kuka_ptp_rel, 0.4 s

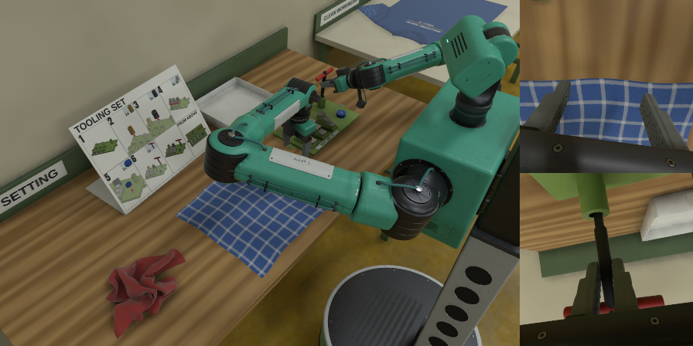R joints 74 71 -86 131 19 -67 -97, 594 -330 121, 86 -9 -50, 11 99 2, 13. L joints 101 25 -99 112 97 -82 -17, 486 34 112, 1 0 -100, -97 23 -1, 73. Torso joints 562. Base. Camera -62 946 1023, 43 -58 -69, -80 -60 -1

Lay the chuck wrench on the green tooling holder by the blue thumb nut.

R: PTP_REL {A1 -1.33, A2 -0.43, A3 -0.53, A4 -0.88, A5 -1.74, A6 0.77, A7 0.89}
R: GRIP(0.0)
L: PTP_REL {A1 -0.11, A2 -0.12, A3 -0.04, A4 -0.44, A5 0.06, A6 -0.03, A7 -0.32}
